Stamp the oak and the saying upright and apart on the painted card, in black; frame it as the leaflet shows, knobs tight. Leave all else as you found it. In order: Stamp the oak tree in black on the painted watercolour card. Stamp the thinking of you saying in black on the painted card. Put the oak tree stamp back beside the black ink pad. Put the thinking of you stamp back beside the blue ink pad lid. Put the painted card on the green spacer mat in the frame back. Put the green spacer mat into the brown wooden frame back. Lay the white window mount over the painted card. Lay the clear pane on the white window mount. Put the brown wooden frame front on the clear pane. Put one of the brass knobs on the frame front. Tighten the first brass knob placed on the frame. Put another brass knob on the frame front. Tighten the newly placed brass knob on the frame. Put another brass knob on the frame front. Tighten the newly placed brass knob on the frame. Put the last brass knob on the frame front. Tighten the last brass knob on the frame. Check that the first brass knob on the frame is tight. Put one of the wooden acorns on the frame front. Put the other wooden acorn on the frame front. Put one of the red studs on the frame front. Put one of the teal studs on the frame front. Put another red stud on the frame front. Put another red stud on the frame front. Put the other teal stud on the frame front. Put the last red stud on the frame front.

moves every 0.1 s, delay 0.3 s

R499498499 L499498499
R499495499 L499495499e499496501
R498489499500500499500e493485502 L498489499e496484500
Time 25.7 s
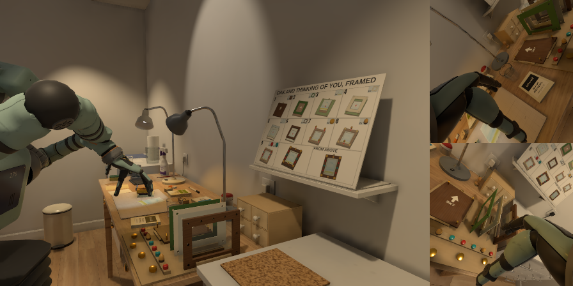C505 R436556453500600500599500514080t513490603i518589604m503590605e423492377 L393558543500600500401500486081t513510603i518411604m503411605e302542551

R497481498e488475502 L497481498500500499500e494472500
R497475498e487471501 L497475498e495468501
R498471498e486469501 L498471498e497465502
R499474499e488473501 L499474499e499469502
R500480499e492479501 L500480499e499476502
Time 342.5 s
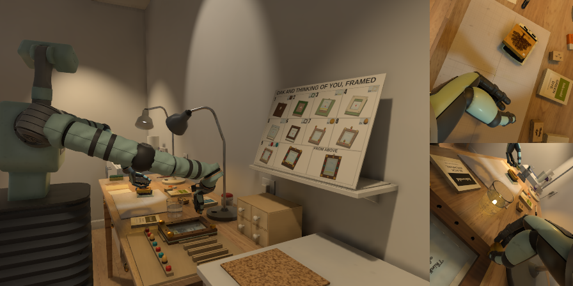C505 R482596526499600500456500590015t512525604i518552605m503553605e439530465 L410583597588542524547415477014t510484605i517457605m503458605e340516627

hold
hold
R498498498
hold
hold
hold
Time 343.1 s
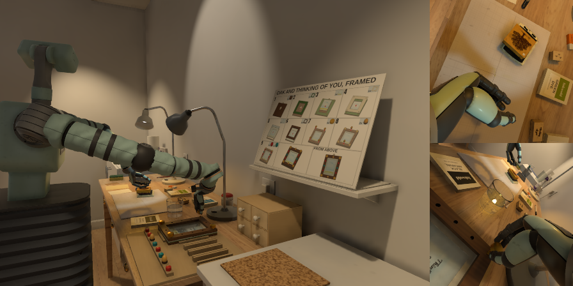C505 R482596526500600500456500590015t512525604i518552605m503553605e440530465 L410583596588542524547415476014t510484605i517457605m503458605e340516627

R499501497
R500504496
R499504497
R498502498t502514496m501494497
R498502498
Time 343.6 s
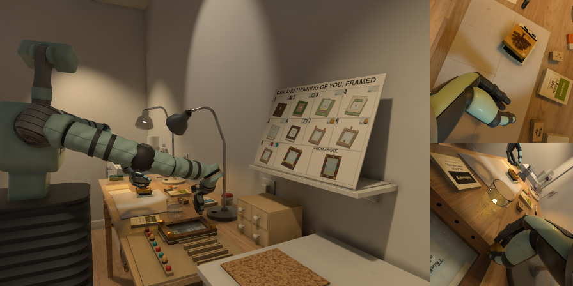C505 R483597525500600500456500590015t512525604i518552605m503553605e439530466 L410583596588542524547415476014t510484605i517457605m503458605e340516627

R498503499
hold
Ri500492497m500496499
hold
hold
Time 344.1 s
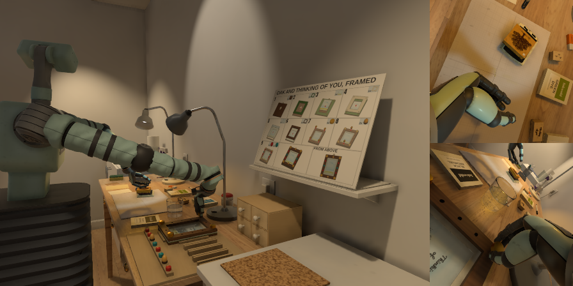C505 R483598525500600500456500590014t513524604i518551605m504552604e438531468 L410583596588541524547415476014t510484605i517457605m503458605e340516627

R498496499
R498491498
R498492498
hold
R498497498
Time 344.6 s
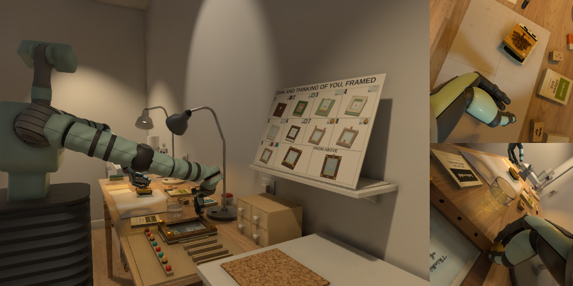C505 R483598525500600500456500590015t513524604i518551604m504552604e439530465 L410583596588542524547415476014t510484605i517457605m503458605e340516627

hold
hold
hold
R499500499
R499502499501500500500
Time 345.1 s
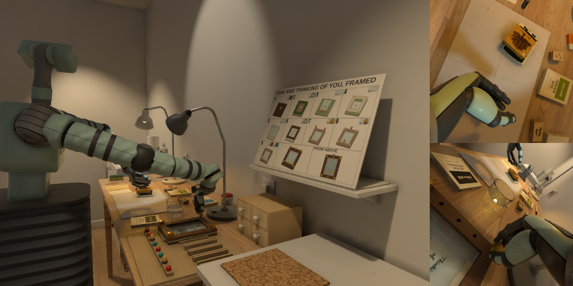C505 R483596525500600500456500590015t513524604i518551604m504552604e440530465 L410583596588542524547415476014t510484605i517457605m503458605e340516627

R498502499
R497502499
R498502498
R498501498
R498500498
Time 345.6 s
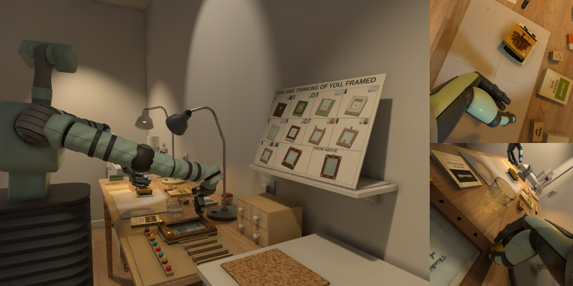C505 R483598525500600501456499590015t513524604i518551604m504552604e439531467 L410583596588542524547415476014t510484605i517457605m503458605e340516627

hold
R499498498
hold
hold
R499498499499515500500e508501471
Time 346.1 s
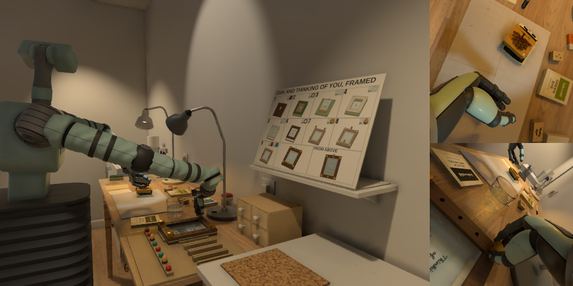C505 R483599525500600501456499590014t513525604i518551605m503553605e438531468 L410583596588542524547415476014t510484605i517457605m503458605e340516627

R499498499499529500500
R497498498501534500500
R497498498501537500500
R498498499501537500500e508479479
R498498499501535500500m500493498
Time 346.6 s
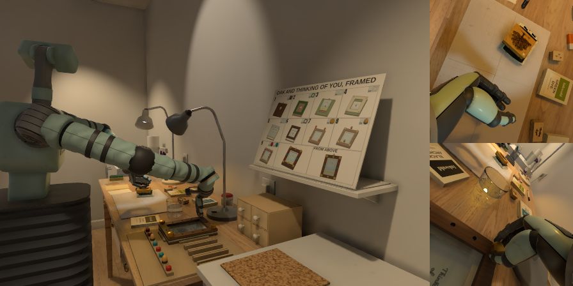C505 R483599525500600499489501599014t512525604i518551605m503553605e442531452 L410583596588542524547415476014t510484605i517457605m503458605e340516627

R497498499501534501500e508473501
R496499499500533501500e502492500
R497498499500533500500e498509498
R498498499501535500500
R498498500501539500500
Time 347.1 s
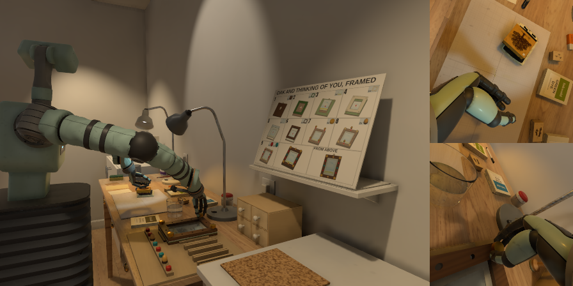C505 R483599525499600499553501585014t512525604i518551605m503554605e445520446 L410583597588542524547415477014t510484605i517457605m503458605e340516627

R499498500500545499500
R499498500500551499500e494515530
R499498500500554500500
R499498500499554500500
R498498500499552500500
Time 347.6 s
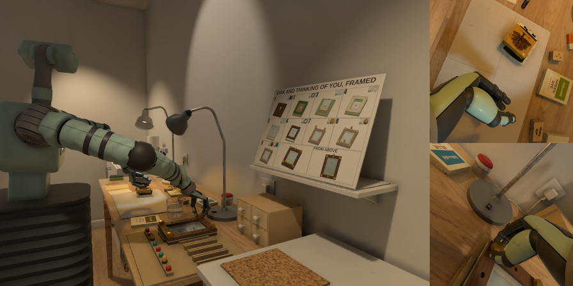C505 R483599525499600501598500520014t513525604i519552605m503553605e443528452 L410583596588542524547415476014t510484605i517457605m503458605e340516627

R497498500499541499500e485504542
R497498500499520499500
hold
hold
R498497499t501511497i499493498m501494498
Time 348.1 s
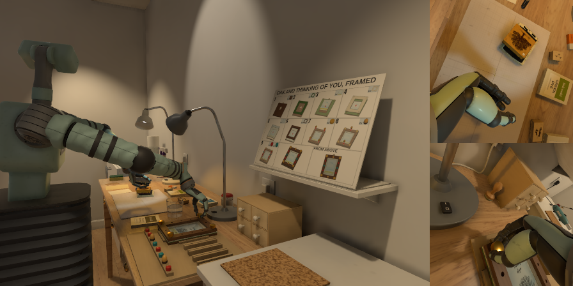C505 R483599526500600500583500445014t513525604i519552605m503553605e437532472 L410583597588542524547415477014t510484605i517457605m503458605e340516627

Rt500504499i499497499m500498499
R498496499t500499500i500501500m500501500
R498494499501499500500t500499500
R498490498501491500500t500498500i500501500m500502500
R499486498500479500500t500498500i500501500m500502500
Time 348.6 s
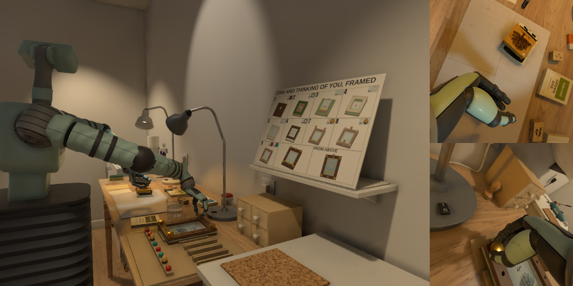C505 R483599526500600500583500445017t513524604i518553605m503554605e437532472 L410583596588542524547415476014t510484605i517457605m503458605e340516627

R500489498500464500500t500496500i500504500m500505500
R500494498500452501500t500496500i500505500e512489459
R499497498500446501500e510487459
R499498499501445500500i499502500
R499498499501445500500
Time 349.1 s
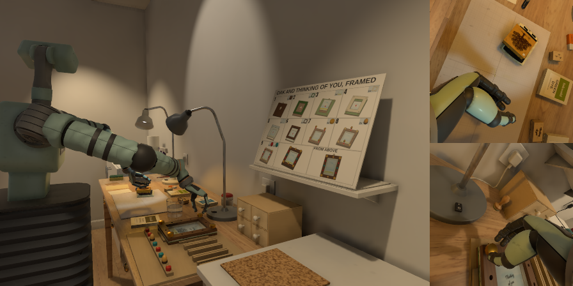C505 R483595525500600500600500494025t513520604i519558605m503559605e442528457 L410583596588541524547415476014t510484605i517457605m503458605e340516627

R498499499501445501500
R499498499501453501500i500501500e506478496
R501497499501462500500
R502497500501465500500
R501497500501461500500
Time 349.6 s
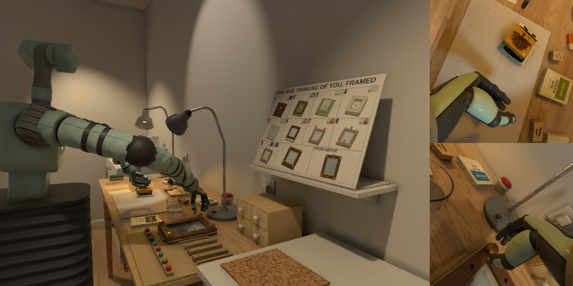C505 R482595525500600499558501581028t513519604i518560605m503560605e445520444 L410583596588542524547415476014t510484605i517457605m503458605e340516627

R499497499501457501500
R499498499501454501500
R499499500501454500500
R497499500501468500500
hold
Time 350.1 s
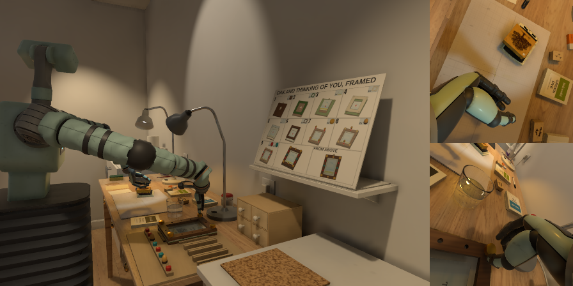C505 R483594525500600500484500599028t513519604i518560605m503560605e443528452 L410583596588542524547415476014t510484605i517457605m503458605e340516627

R498498499499498499500
hold
Rt500501500i500498500m500498500
R499503499t500505500i500495500m500495500
R499510499499500500500
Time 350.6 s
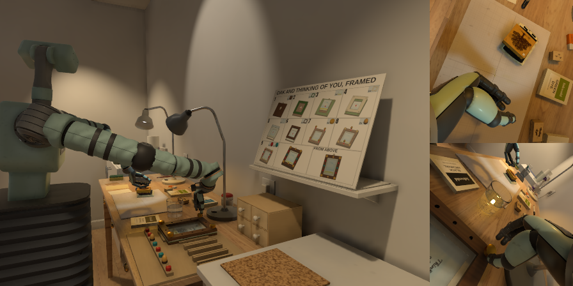C505 R482595525500600501457499590028t513519604i518560605m503560605e441529463 L410583596588542524547415476014t510484605i517457605m503458605e340516627

R498509499i500495500m500495500
R498505499t500504500i500495500m500495500
Rt500499500i500495500m500495500
R498499499i500499500m500494500
Rt500502500i500498500m501499500
